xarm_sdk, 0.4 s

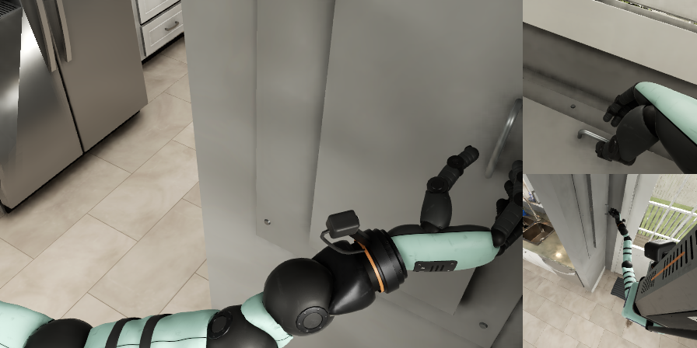R 685 466 1485, 0 94 34, 100 0 0, 32, tips 15 23 124, 22 70 126, 5 70 125, -13 71 122, -33 70 109. Base. Camera 700 -7 1870, -38 61 -70, 85 53 1
arm.set_servo_cartesian([684.7, 466.1, 1484.8, -0.4, -69.9, -89.3])
arm.set_gripper_position(287)
arm.move_thumb(15.3, 22.6, 124.5)
arm.move_index(22.5, 69.6, 125.8)
arm.move_middle(5.0, 70.4, 125.4)
arm.move_ring(-12.9, 70.7, 121.8)
arm.move_little(-33.0, 70.3, 109.0)
base.move(0.0, 0.0, 0.0)

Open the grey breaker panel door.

arm.set_servo_cartesian([683.4, 494.9, 1496.2, -0.5, -69.9, -89.3])
arm.set_gripper_position(249)
arm.move_thumb(15.3, 25.1, 124.5)
arm.move_index(22.4, 68.6, 124.8)
arm.move_middle(5.0, 68.4, 125.4)
arm.move_ring(-13.1, 69.1, 121.8)
arm.move_little(-33.0, 69.4, 109.0)
base.move(-0.2, 0.0, 0.0)
